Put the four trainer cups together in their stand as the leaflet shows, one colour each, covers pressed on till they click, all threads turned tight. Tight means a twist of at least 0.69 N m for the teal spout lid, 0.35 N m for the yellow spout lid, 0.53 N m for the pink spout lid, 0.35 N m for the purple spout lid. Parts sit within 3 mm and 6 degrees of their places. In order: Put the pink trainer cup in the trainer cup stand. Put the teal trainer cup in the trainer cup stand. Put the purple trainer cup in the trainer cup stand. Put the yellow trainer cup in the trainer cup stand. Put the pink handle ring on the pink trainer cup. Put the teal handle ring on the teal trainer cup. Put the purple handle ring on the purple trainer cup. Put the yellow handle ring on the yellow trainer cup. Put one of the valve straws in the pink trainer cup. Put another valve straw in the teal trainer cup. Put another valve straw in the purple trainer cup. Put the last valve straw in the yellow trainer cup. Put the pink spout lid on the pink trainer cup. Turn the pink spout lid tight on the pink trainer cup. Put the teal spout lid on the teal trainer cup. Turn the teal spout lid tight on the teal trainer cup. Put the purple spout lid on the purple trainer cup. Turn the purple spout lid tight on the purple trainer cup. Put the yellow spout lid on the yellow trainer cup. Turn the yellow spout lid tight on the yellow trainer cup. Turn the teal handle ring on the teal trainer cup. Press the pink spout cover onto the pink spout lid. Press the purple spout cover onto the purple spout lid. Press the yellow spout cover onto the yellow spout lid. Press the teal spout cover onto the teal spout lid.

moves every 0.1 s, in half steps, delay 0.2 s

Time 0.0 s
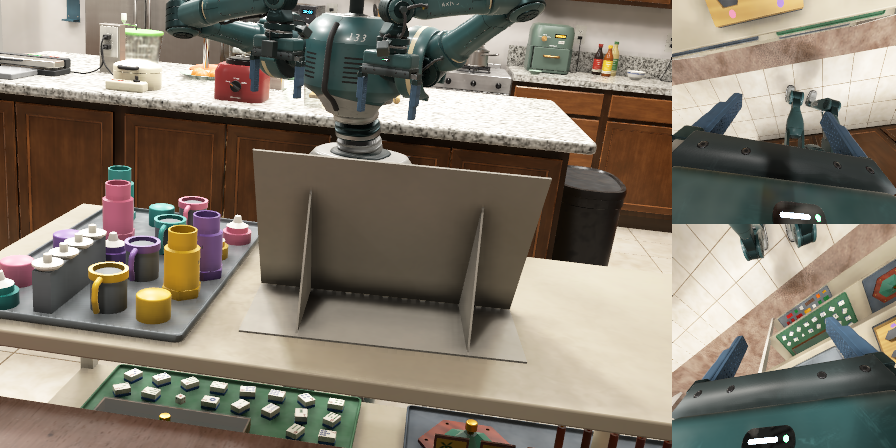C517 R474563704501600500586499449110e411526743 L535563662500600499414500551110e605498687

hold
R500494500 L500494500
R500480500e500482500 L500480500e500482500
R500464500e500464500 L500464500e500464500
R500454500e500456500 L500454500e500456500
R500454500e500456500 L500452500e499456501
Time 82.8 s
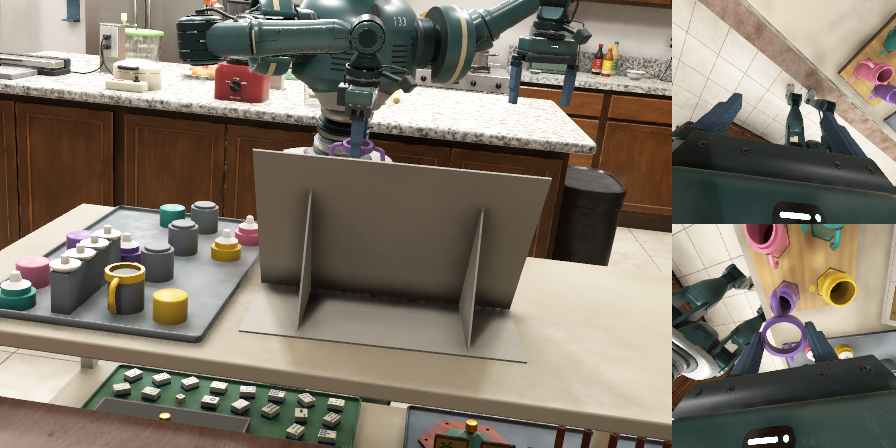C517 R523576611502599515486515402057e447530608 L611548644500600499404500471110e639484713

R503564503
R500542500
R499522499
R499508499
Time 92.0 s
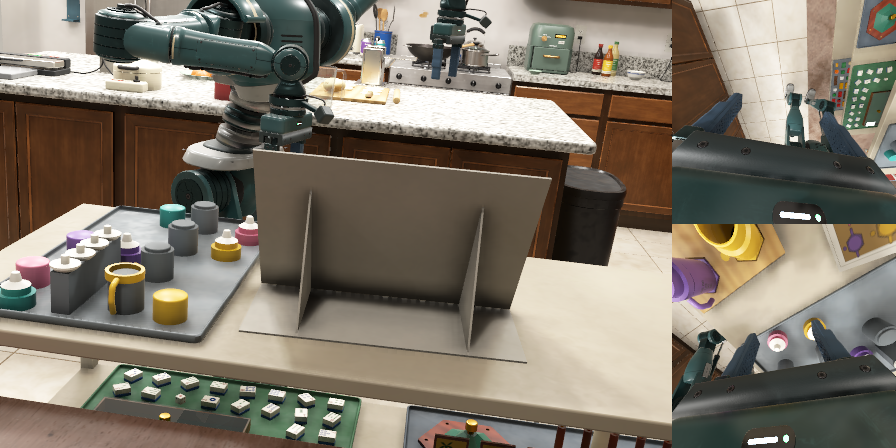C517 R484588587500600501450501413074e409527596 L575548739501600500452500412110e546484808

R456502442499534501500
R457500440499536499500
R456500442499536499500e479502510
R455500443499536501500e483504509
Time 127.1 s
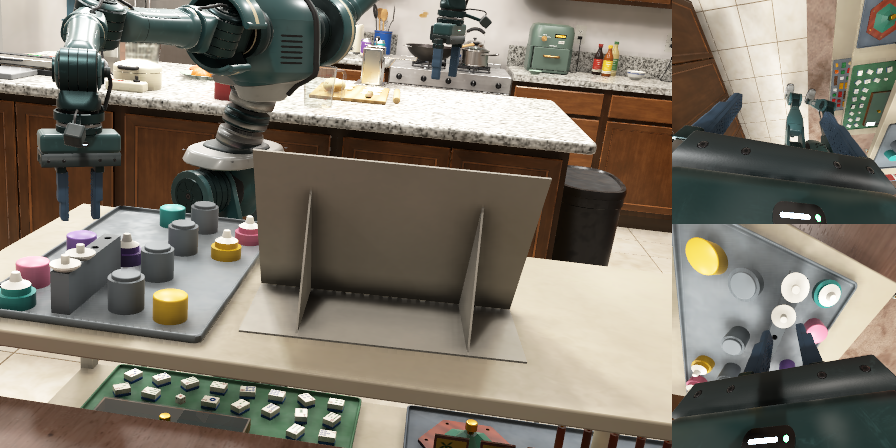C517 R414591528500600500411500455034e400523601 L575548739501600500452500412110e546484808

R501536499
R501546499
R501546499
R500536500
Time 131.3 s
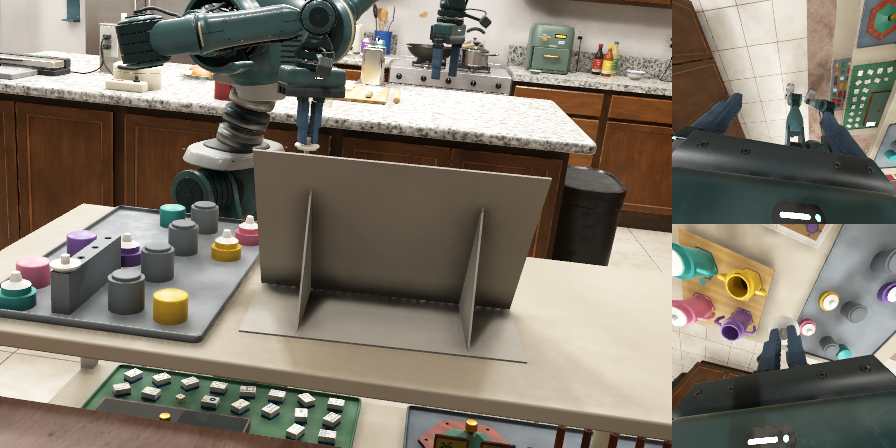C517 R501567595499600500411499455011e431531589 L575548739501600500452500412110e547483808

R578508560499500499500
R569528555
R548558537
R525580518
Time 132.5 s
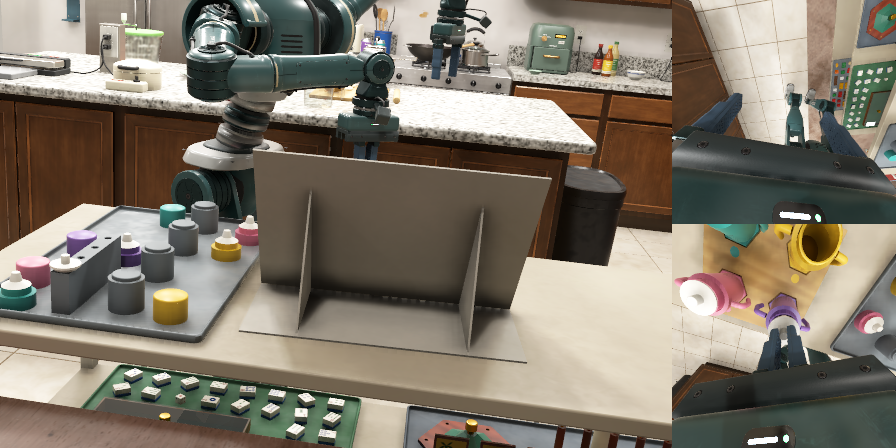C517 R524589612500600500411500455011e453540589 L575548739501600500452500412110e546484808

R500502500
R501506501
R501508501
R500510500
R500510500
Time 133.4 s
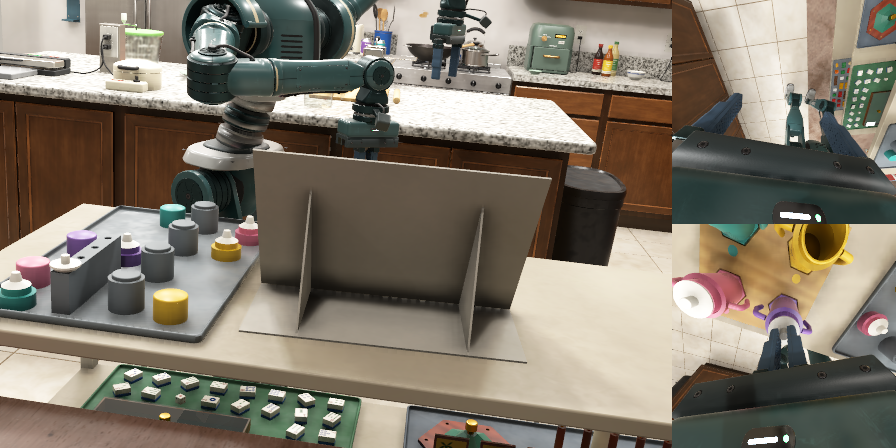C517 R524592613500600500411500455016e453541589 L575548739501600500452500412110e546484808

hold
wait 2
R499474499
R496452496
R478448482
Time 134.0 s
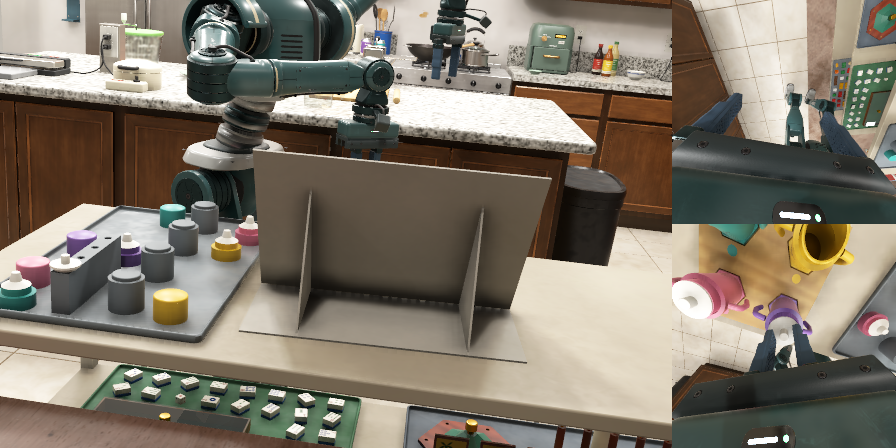C517 R524592613499600500411499455025e453541589 L575548739501600500452500412110e546484808

R459458464
R439476448
R429490438499502499503
R425500434497504497500
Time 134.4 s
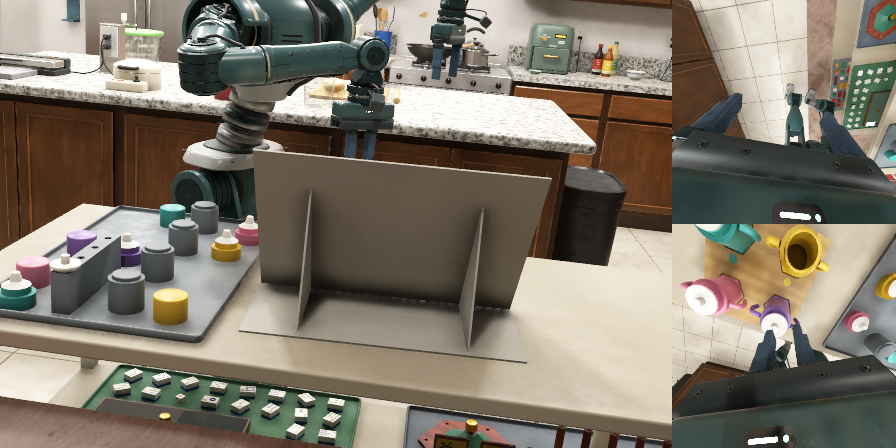C517 R518581607500600500411500455025e443536588 L575548739501600500452500412110e546484808

R423504433496506499500
R423504433496506499500
R425504434496506499500
R425504434496506499500
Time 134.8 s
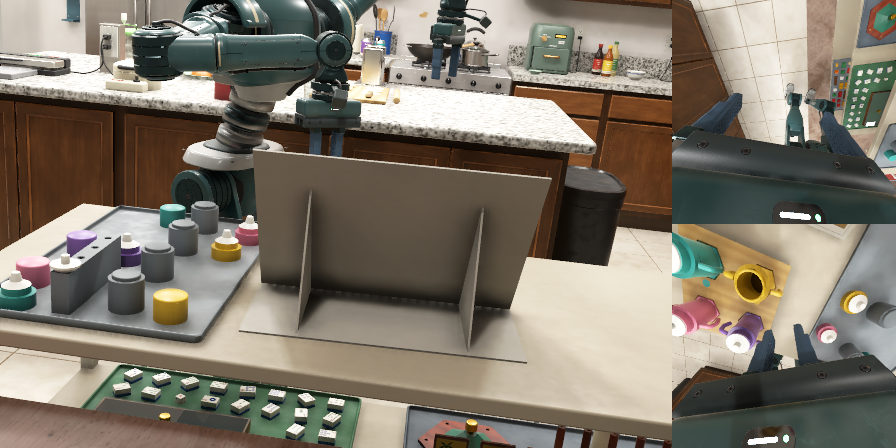C517 R501581592502600497409500458028e422531591 L575548739501600500452500412110e546484808

R425504431496506499500
R425504431496508499500
R423504433496508499503
R423502433493506499500e450484530
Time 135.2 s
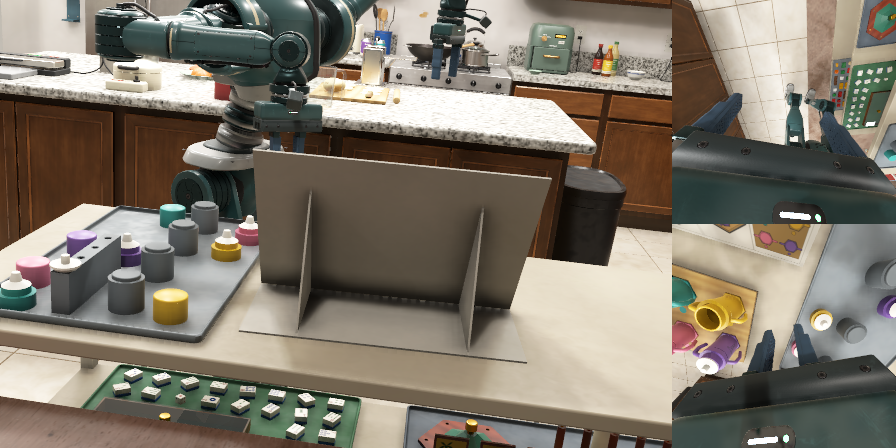C517 R484582577503600494407500463028e407525597 L575548739501600500452500412110e546484808

R425502434493506499500e460488528
R426504433496506499500
R425504431496506499500
R423504433496506499500
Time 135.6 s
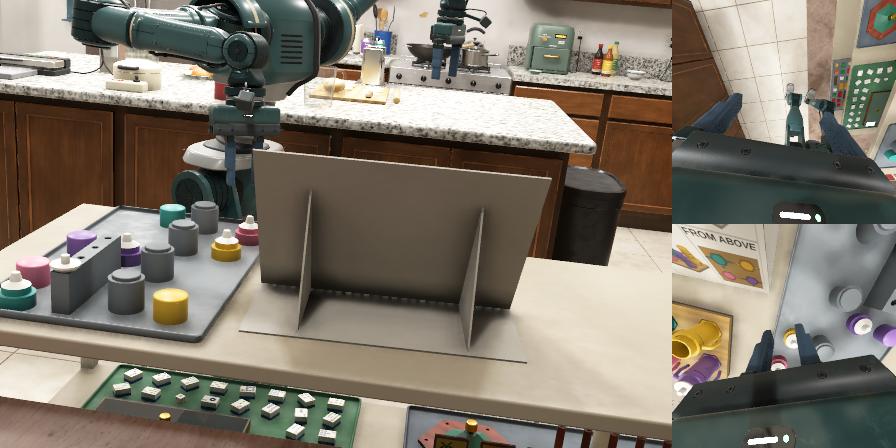C517 R467583562504599490405500468031e398521603 L575548739501600500452500412110e546484808

R425504434494506500500
R426504433493508499500
R425504431494508497503
R423504433496506499500e496502504
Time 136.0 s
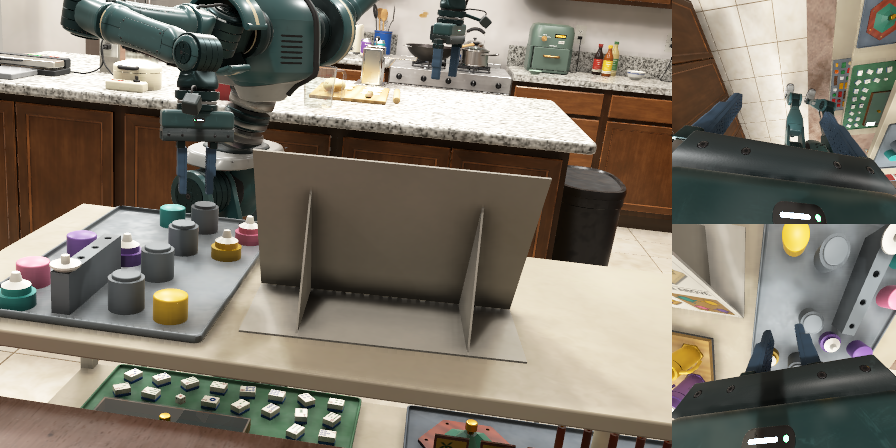C517 R450584547504599486404500472031e394519607 L575548739501600500452500412110e546484808

R423502433494506500500e500508500
R426502433494506500500e506512494
R426504433494504500500
R425508434496504499500
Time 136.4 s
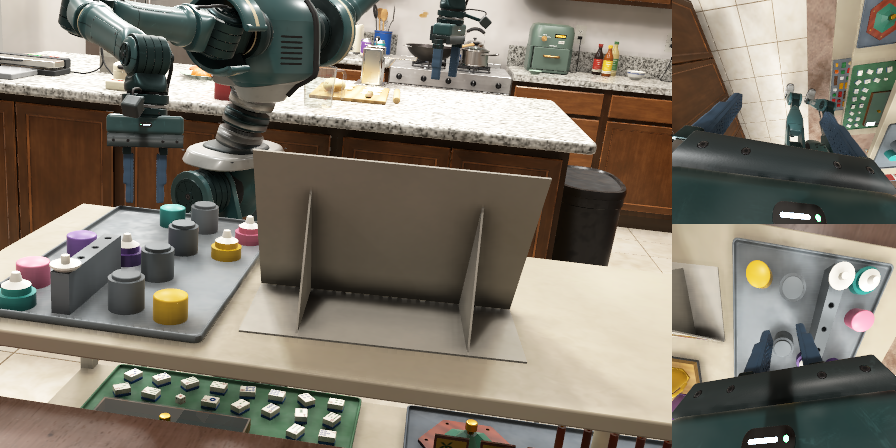C517 R433585532505598482403500477034e394520606 L575548739501600500452500412110e546484808

R429512438
R446518452
R467524468499500501500
R484522485
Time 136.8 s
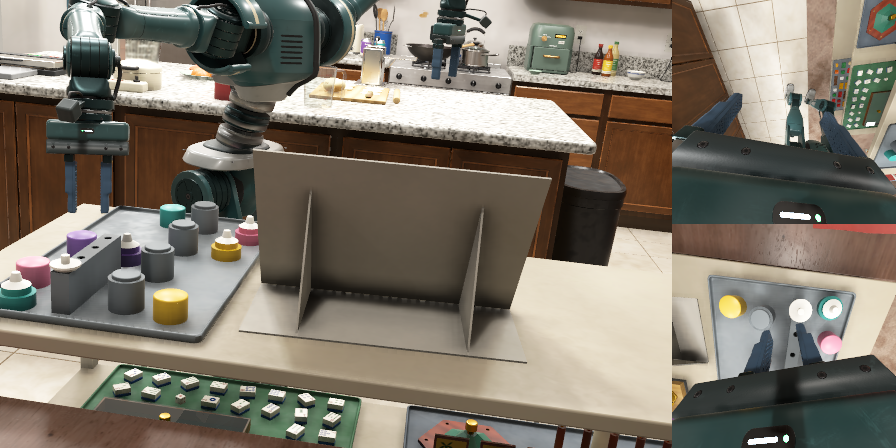C517 R417587518505598480402501479034e400524601 L575548739501600500452500412110e546484808

R496516496
hold
hold
R501500499
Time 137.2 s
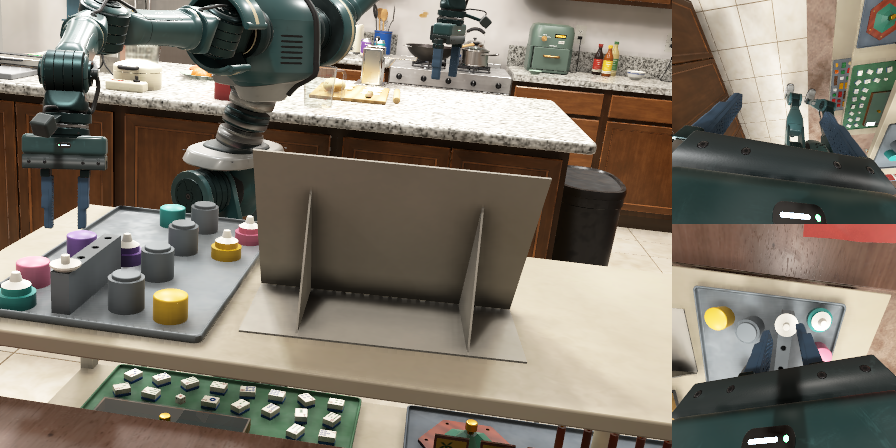C517 R413591515505598480402500479034e402525600 L575548739501600500452500412110e546484808

hold
hold
R499518501
R499538501
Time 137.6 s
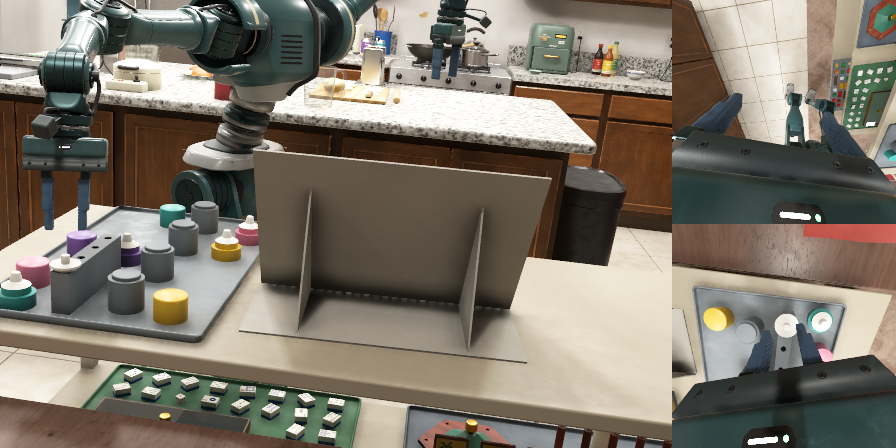C517 R414591514505598479402500479034e402525600 L575548739501600500452500412110e546484808

R497546500
R499546499
R500536500497500500500
R500522500
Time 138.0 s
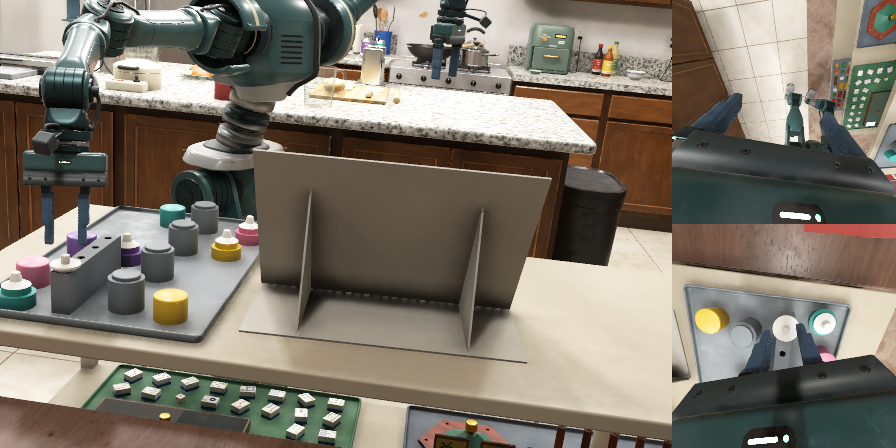C517 R413599515504598480402500479034e405526598 L575548739501600500452500412110e546484808

hold
R500502500
hold
R500500500500500500466
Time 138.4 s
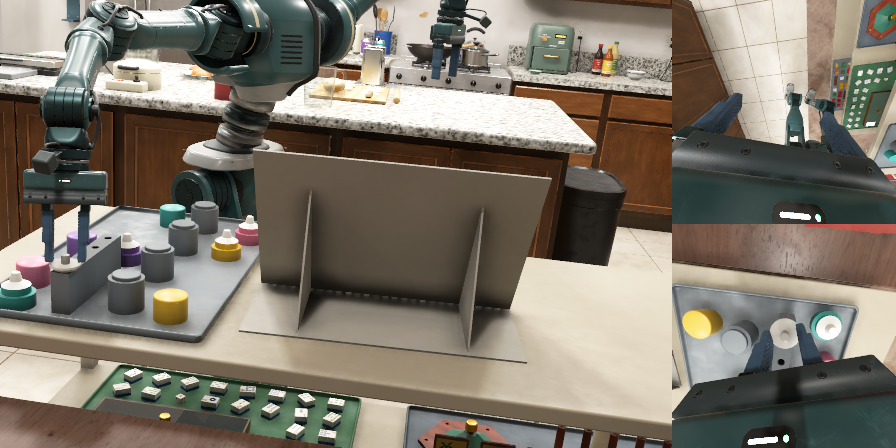C517 R413603515505598478402500479034e405527598 L575548739501600500452500412110e546484808

hold
hold
hold
hold
hold
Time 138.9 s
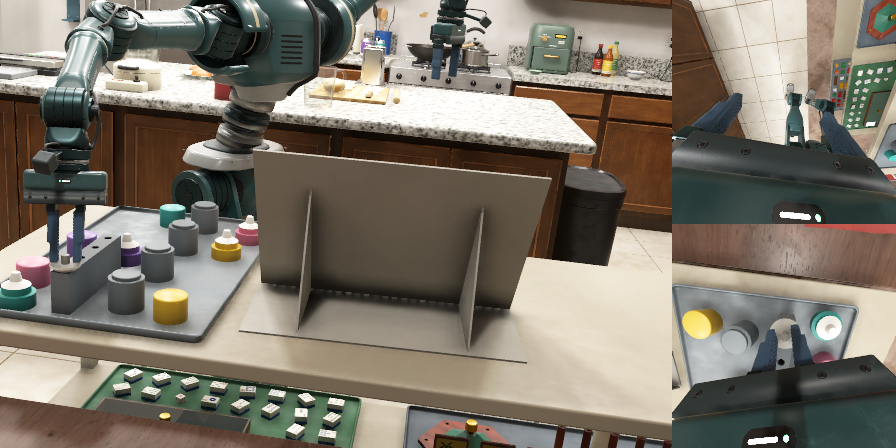C517 R413603515505598478402500479012e405527598 L575548739501600500452500412110e546484808

hold
hold
R500476500
R500448500
R500422500
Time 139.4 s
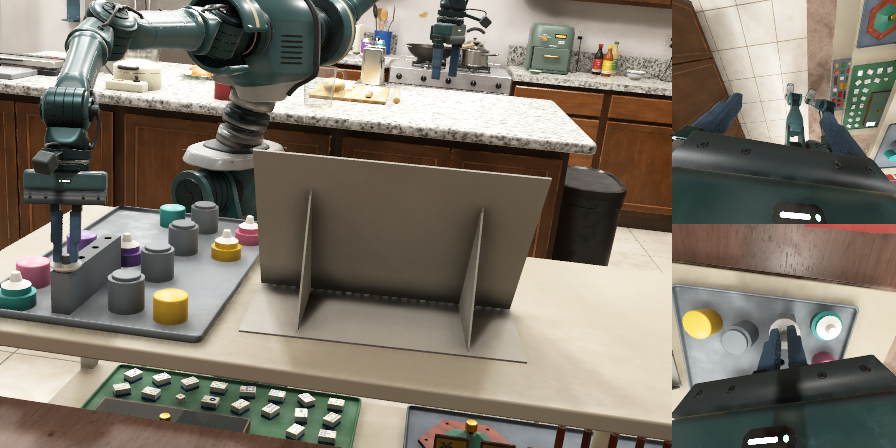C517 R413603515504598478402500479011e404526598 L575548739501600500452500412110e546484808

R503408503
R512406508
R526414516e482494510
R550438531
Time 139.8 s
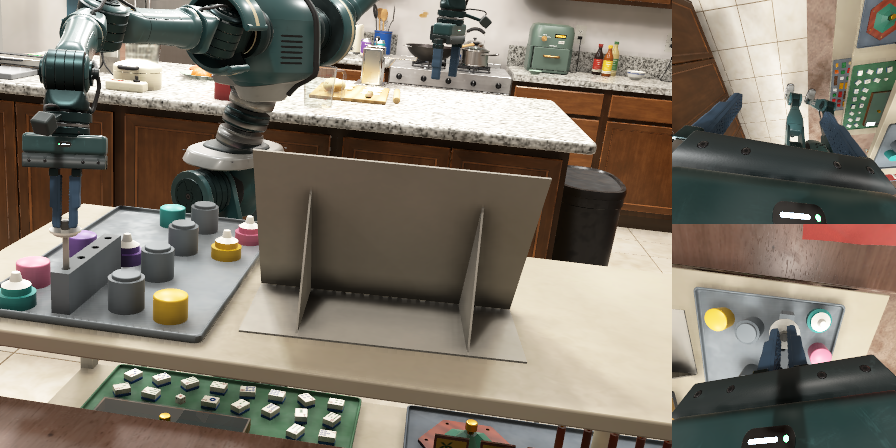C517 R414585515505597478402500479011e400522602 L575548739501600500452500412110e546484808

R572460546
R583480554
R586490557
R586494557
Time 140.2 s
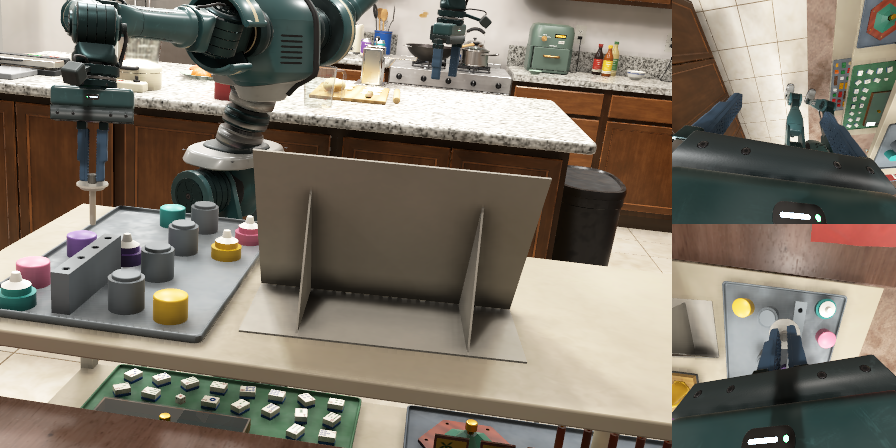C517 R426572523504597478402500479011e395520605 L575548739501600500452500412110e546484808

R589494557
R588496556e508510491
R586496557
R588494556
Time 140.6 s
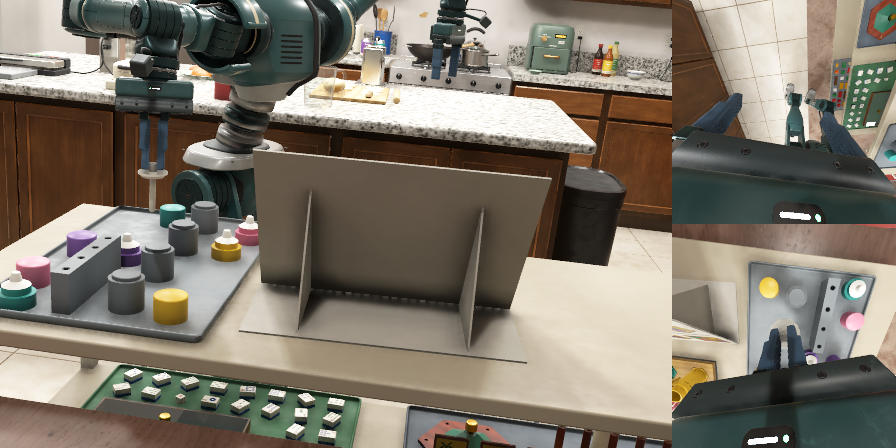C517 R445570535504597478402500479011e395520605 L575548739501600500452500412110e547483808

R586494557
R585492556
R586492554
R586494554
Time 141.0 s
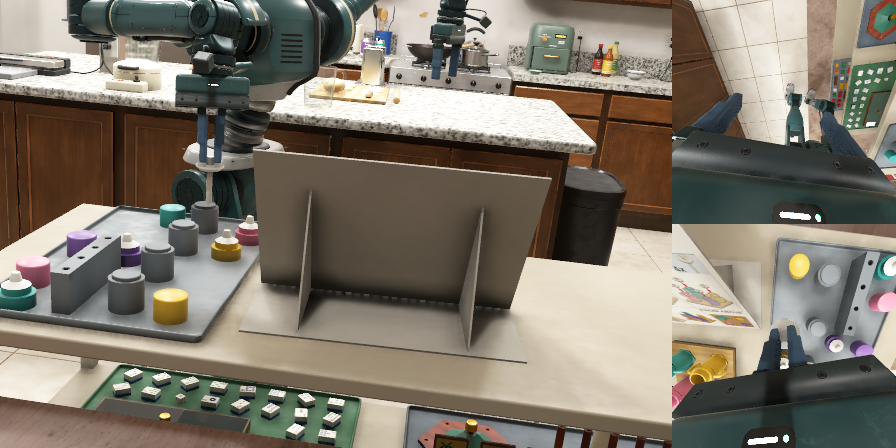C517 R465569548504598478402500479011e401522601 L575548739501600500452500412110e547483808

R586494557
R586492557
R586492554
R586494554
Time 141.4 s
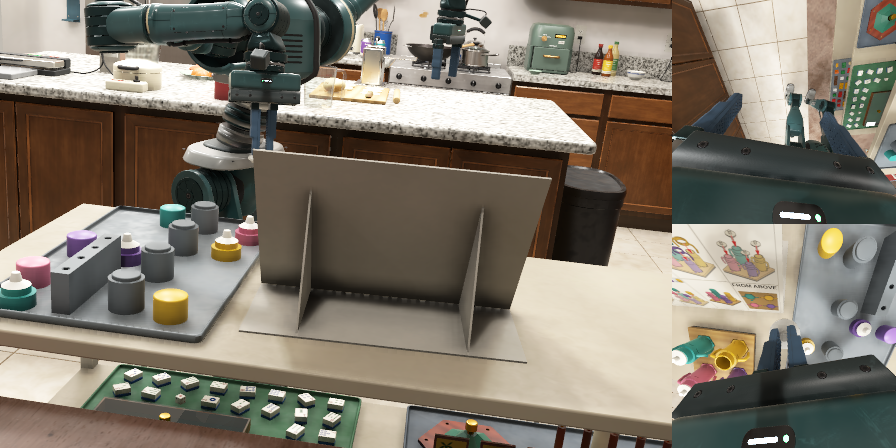C517 R484567561504598479402500479011e412526594 L575548739501600500452500412110e547483808

R586494557
R586494557
R585496553
R579512550
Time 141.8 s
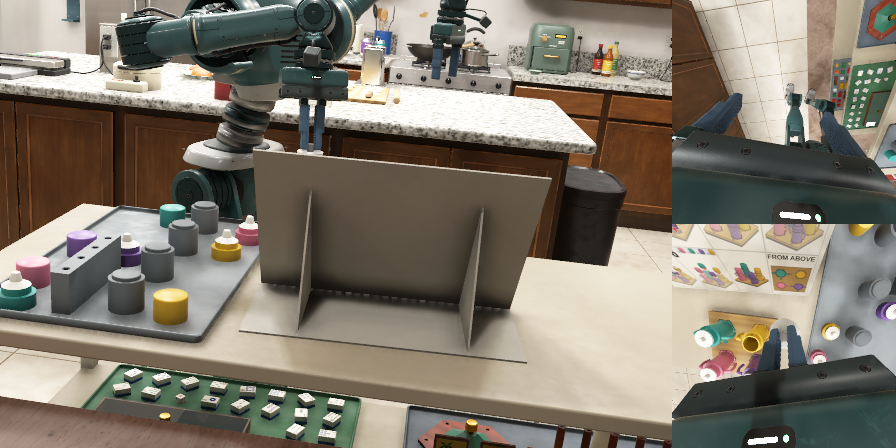C517 R503566573504598479402500479011e430531589 L575548739501600500452500412110e547483808

R568534545
R543564530
R520584514e509522503
R507580504e493516502
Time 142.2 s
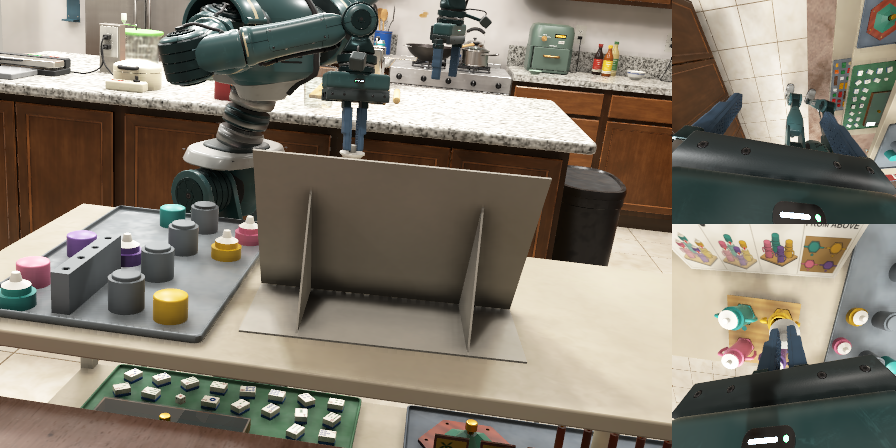C517 R519570584504598479402500479011e445536588 L575548739501600500452500412110e547483808

R500566500
R497542500
R500522500499500499500
R500508500
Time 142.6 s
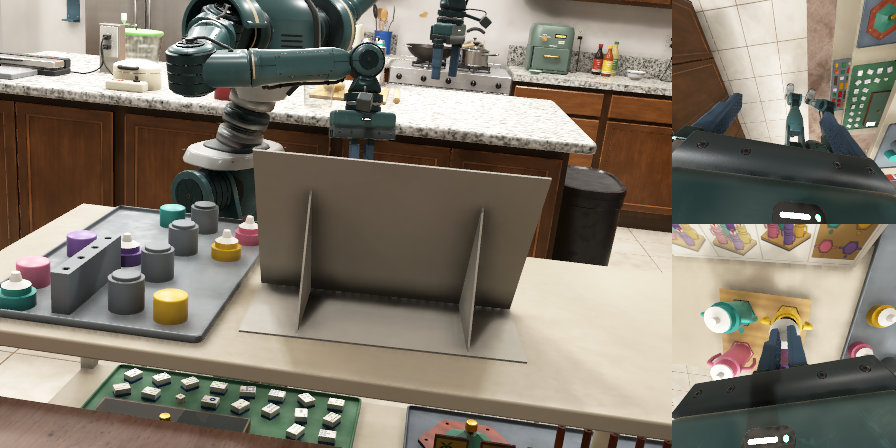C517 R521587585504598479402500479011e444540588 L575548739501600500452500412110e547484808

hold
hold
R500502500
R500506500
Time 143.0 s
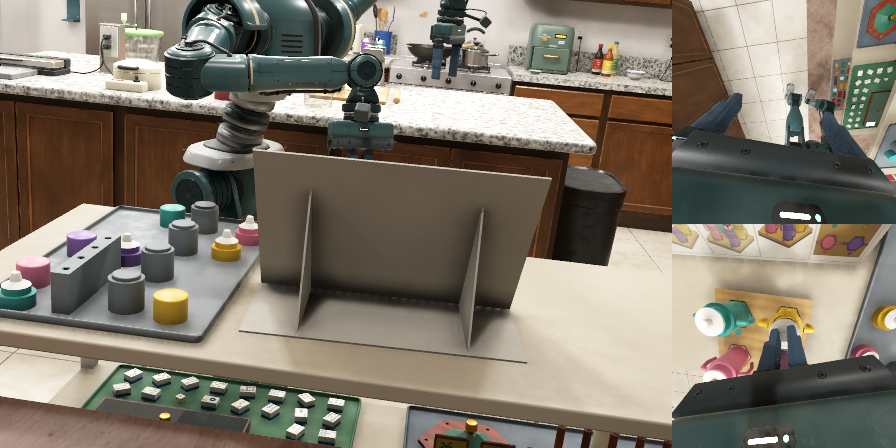C517 R521589585505598478402500479011e443540588 L575548739501600500452500412110e547484808

R499510499
R499512499
R500510500
R500510500
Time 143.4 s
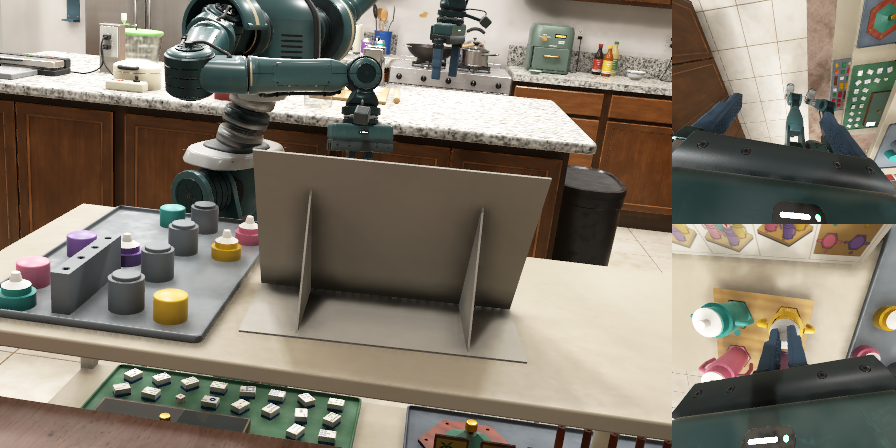C517 R521591585505598479402500479011e443540589 L575548739501600500452500412110e547484808

R500508500500500500514
hold
hold
hold
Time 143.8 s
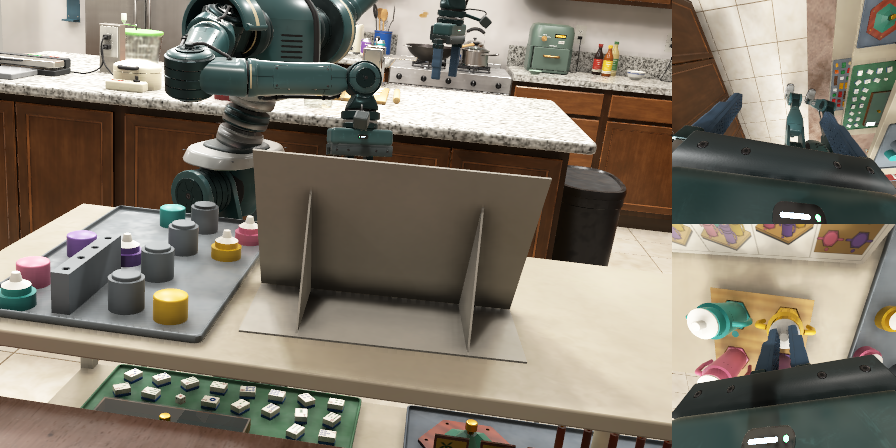C517 R521592585505598479402500480023e443541589 L575548739501600500452500412110e547484808

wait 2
R500476500
R496454502500500500503
R475456512501496501500
R454474522503488503508
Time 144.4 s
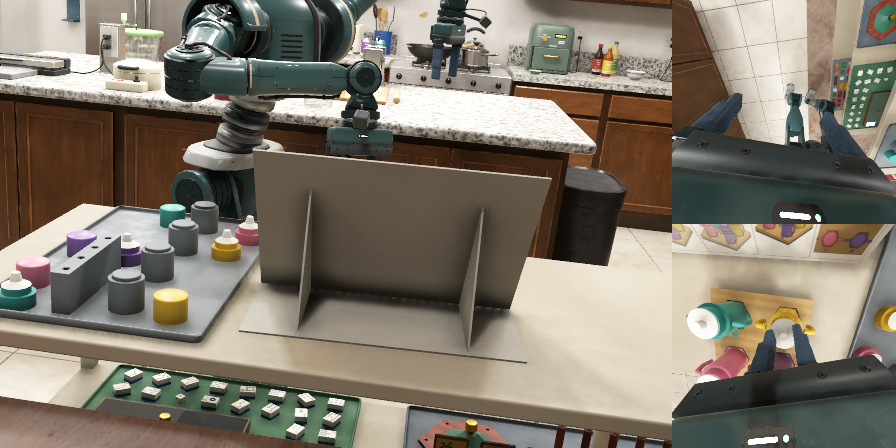C517 R521588585505598478402500479025e443539588 L575548739501600500452500412110e547484808

R443494528506478503500
R440510528509470503507
R441518530509466503500
R444520530509466505507
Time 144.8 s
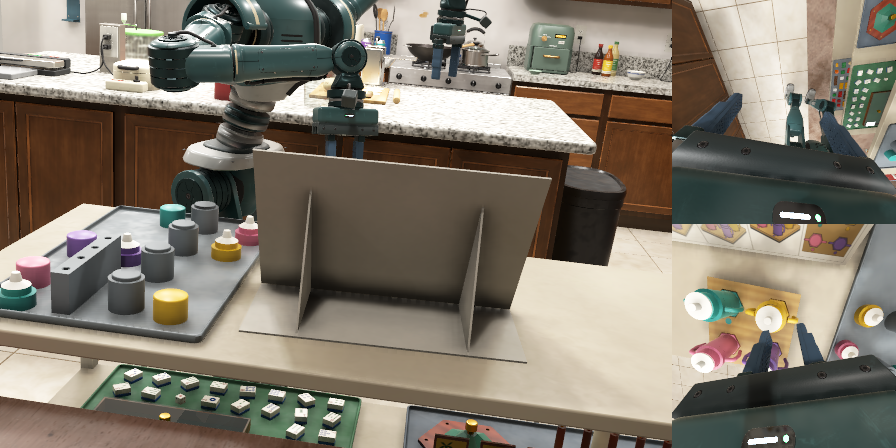C517 R510584590506598482405500467040e431536589 L575548739501600500452500412110e547484808

R444520527509466505500
R446520525509466505507
R444520527509466505500
R444520527507466507507
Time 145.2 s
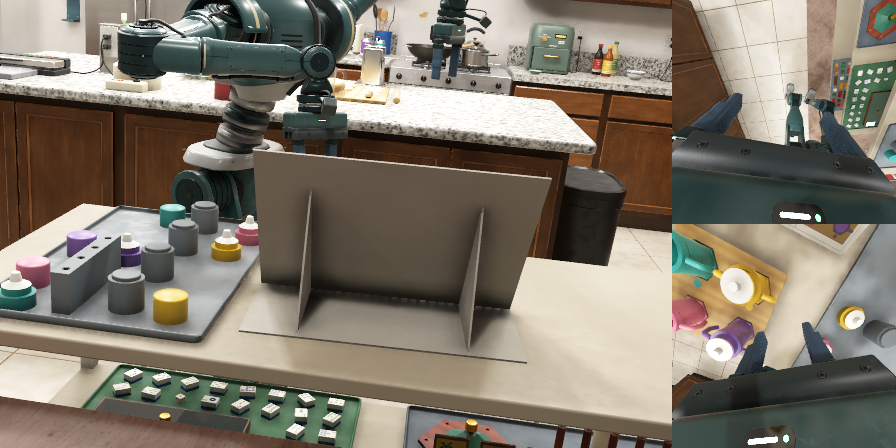C517 R498589596507599490417500444054e418531592 L575548739501600500452500412110e547484808

R444520527507466507500
R443520528507466507508
R440522528506466508500
R438528527504468507500
